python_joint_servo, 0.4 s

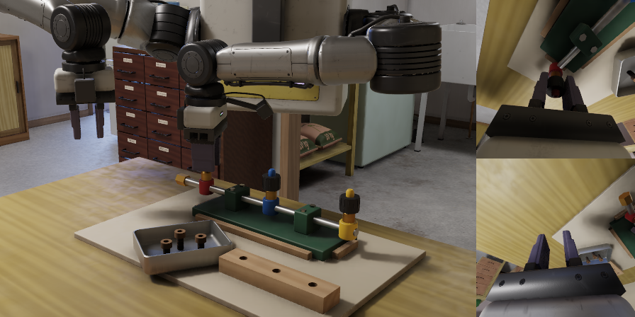R joints 123 55 -121 127 -77 76 -142, 407 -250 155, 0 0 -100, -45 89 0, 26. L joints 92 9 -95 116 -90 85 -161, 349 -58 96, 0 -1 -100, 100 3 0, 27. Torso joints 565. Base. Camera 1335 248 417, -93 -23 -29, -24 97 0
right.servo_j([2.145, 0.963, -2.120, 2.220, -1.351, 1.333, -2.472])
right.gripper.move(0.026)
left.servo_j([1.613, 0.159, -1.651, 2.028, -1.567, 1.480, -2.813])
left.gripper.move(0.027)
torso.move(0.565)
base.move(0.000, 0.000, 0.000)

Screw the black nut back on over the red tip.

left.servo_j([1.611, 0.160, -1.651, 2.028, -1.568, 1.480, -2.858])
left.gripper.move(0.042)
